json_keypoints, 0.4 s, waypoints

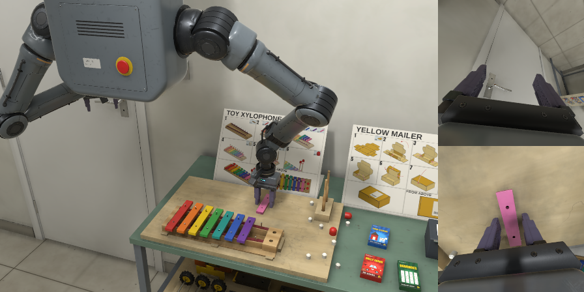R 309 -313 33, 0 0 -100, 5 100 0, 44. L 347 365 313, 39 27 -88, -57 82 0, 94. Base. Camera -972 -651 944, 83 33 -46, 36 -93 -3
{"right": {"points": [308.4, -313.3, 152.6, 306.9, -345.2, 32.6, 310.2, -281.6, 32.6]}, "left": {"points": [300.6, 332.0, 418.2, 315.1, 411.8, 313.0, 379.8, 318.0, 312.5]}, "base": [0.0, 0.0, 0.000]}

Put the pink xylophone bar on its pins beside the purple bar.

{"right": {"points": [308.5, -313.0, 152.8, 308.3, -323.7, 32.8, 309.3, -302.5, 32.8]}, "left": {"points": [300.7, 332.1, 418.5, 315.2, 411.9, 313.3, 379.9, 318.0, 312.8]}, "base": [0.0, 0.1, 0.000]}
